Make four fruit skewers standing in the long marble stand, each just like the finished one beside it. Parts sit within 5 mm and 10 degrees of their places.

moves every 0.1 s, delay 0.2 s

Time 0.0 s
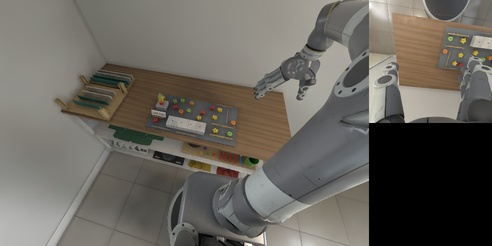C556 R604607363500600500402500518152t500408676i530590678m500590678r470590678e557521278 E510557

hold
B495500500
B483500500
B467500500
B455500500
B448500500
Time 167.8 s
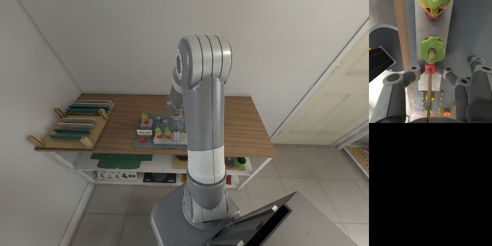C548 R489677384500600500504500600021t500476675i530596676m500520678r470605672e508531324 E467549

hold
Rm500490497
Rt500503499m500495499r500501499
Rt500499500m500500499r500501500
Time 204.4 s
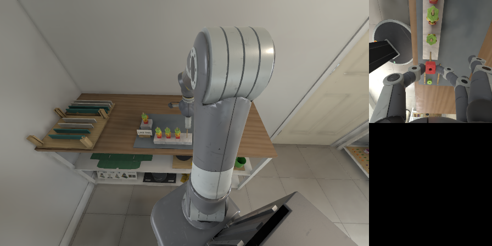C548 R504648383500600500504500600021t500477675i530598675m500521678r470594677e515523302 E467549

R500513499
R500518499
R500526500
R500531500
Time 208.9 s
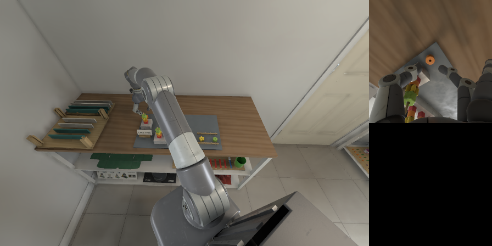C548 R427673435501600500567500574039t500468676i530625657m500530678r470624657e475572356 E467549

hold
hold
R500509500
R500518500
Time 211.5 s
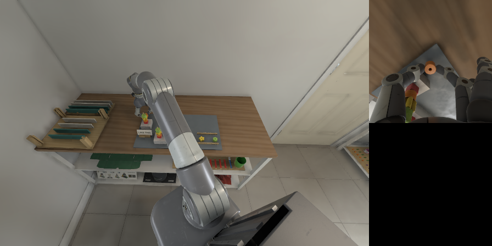C548 R427677435500600500566500575024t500475675i530611668m500522678r470610668e476573356 E467549

R506449496499491499500i500492505r500494503
R516454489499490499500i500492504r500495503
R528462483500489500500r500496502
R537473476500490500500r500495502
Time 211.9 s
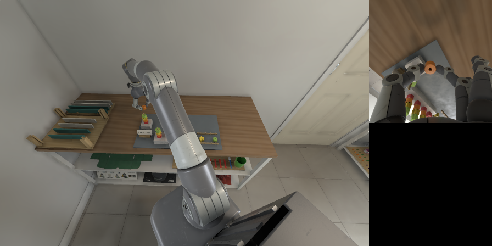C548 R430655433500600500555500583024t500475675i530601674m500522678r470603673e480562351 E467549

R542484473499490500500i500496502r500497501
R543492472499490499500r500497501
R544495471499491499500r500496501
R545497470499492500500
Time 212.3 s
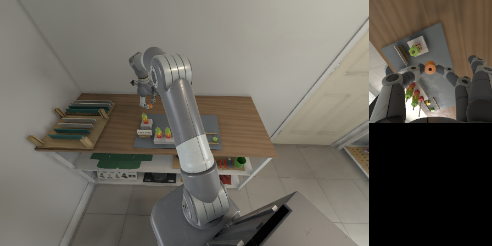C548 R445647423499600501543499590024t500475675i530597675m500522678r470598675e490548342 E467549

R545498471499492500500
R545498471499492499500e525479474
R545498471499491499500
R545498471499491500500
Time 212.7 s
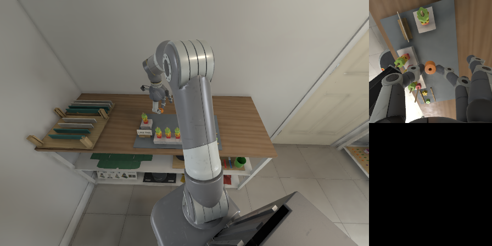C548 R467646409500600501530499595024t500475675i530595677m500522678r470594676e504533327 E467549

R544498471499492500500
R544498471499492499500
R544497472499492499500
R541498474499492500500
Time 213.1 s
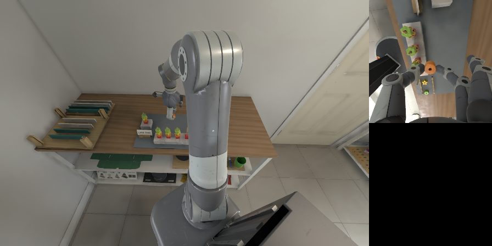C548 R484645397499600501518499598024t500475675i530595677m500522678r470594676e510528317 E467549

R537498476499493500500
R530499481500495499500
R521499486500496499500
R510499493
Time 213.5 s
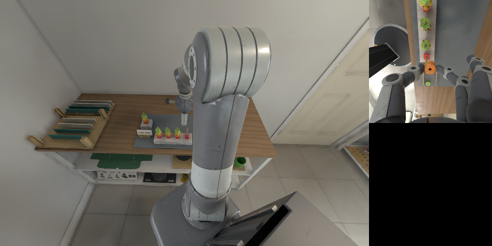C548 R503644385499600501506499600024t500475675i530595677m500522678r470594676e514523302 E467549

R504500498
hold
hold
R496507501
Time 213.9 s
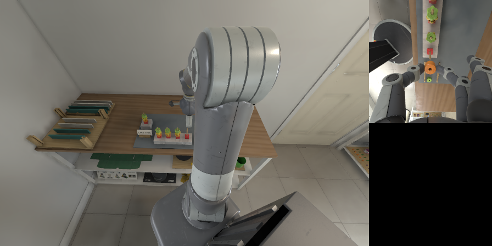C548 R506644383500600501504499600024t500475675i530595677m500522678r470594676e515522300 E467549

R493515501
R494517500
R497515499
R499514499
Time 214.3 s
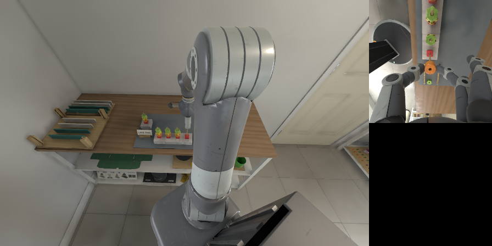C548 R504649383500600500504500600024t500475675i530595677m500522678r470594676e515523303 E467549

R500514500
R500522500
R500530500
R500533500
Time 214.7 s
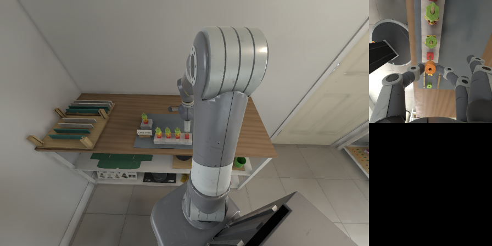C548 R503657383500600500504500600024t500475675i530595677m500522678r470594676e515524308 E467549

R500532500
R500524500
R500516500
R500508499
